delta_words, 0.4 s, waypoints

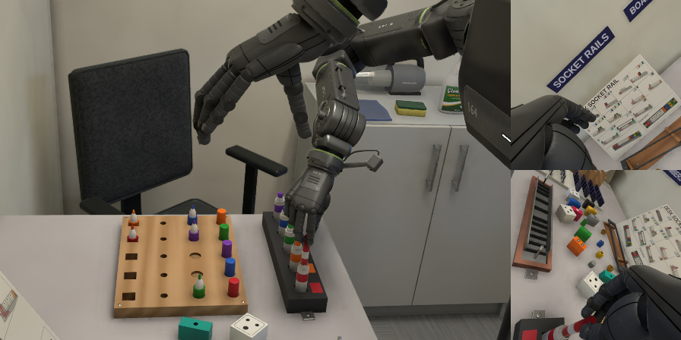R 136 575 943, -2 100 3, -51 1 -86, 5, tips 12 30 105, 20 46 106, 5 49 106, -9 34 54, -18 33 49. L 17 233 577, 0 100 0, 99 0 13, 81, tips 13 10 103, 18 -89 104, 3 -90 105, -11 -90 102, -24 -88 86. Base. Camera 720, 3 43 90, 100 -7 0

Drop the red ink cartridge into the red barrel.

R right 1 down 45 tipaway 0 close 5t500502499i500498500m500498499r500500500l501500500 L right 0 B500500500
